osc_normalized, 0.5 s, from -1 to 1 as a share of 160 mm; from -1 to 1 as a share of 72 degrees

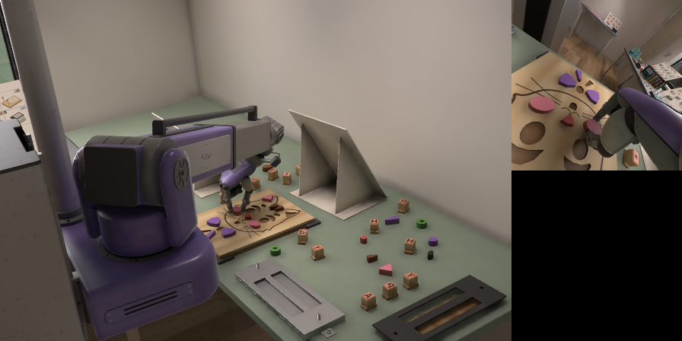R 429 489 34, -4 1 -100, -99 14 4, 4, tips 15 30 122, 15 64 122, 7 33 70, -8 29 64, -17 31 56. Base. Camera -182 -1002 883, 38 83 -42, 89 -45 -9

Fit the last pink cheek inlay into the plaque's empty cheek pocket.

[-0.001, 0.000, 0.003, 0.000, 0.000, 0.000, 0.83, -0.004, -0.058, 0.005, -0.004, 0.053, 0.007, 0.000, 0.000, 0.000, 0.002, -0.002, 0.005, 0.000, 0.000, 0.000, 0.000, 0.000, 0.000]
